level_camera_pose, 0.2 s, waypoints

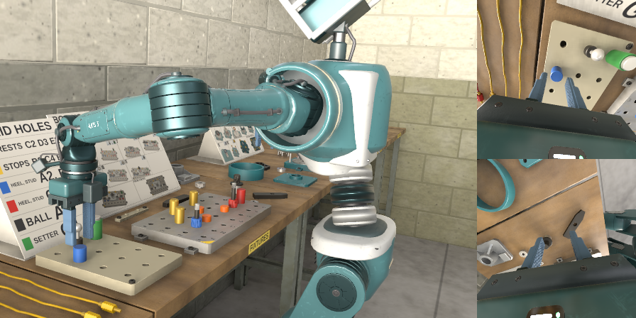R 107 264 1585, 0 100 0, 80 0 -60, 50. L -293 356 905, 0 100 0, 44 0 90, 36. Base. Camera 431, 1 20 98, 100 -6 0
R527566646500600500580500440050 L427589476500600500544500590036 B500500500

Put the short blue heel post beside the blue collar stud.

R527566646500600500580499440050
